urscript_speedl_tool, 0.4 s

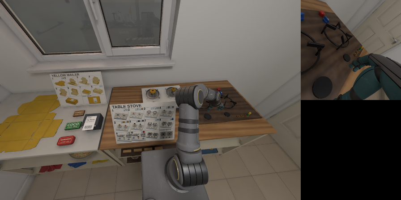R 485 625 451, 2 100 1, 99 -2 15, 74, tips 13 -4 104, 20 82 105, 5 82 105. Base. Head -6 49. Camera 755, 0 75 66, 100 0 0

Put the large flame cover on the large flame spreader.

speedl(in_tool([-0.012, 0.006, 0.067, 0.01, 0.00, 0.02]), a=5)
rq_move(23)
set_thumb([0.000, 0.000, 0.000])
set_index([0.000, 0.000, 0.000])
set_middle([0.000, 0.000, 0.000])
set_base([0.000, 0.000, 0.000])
set_head([0.00, 0.00])
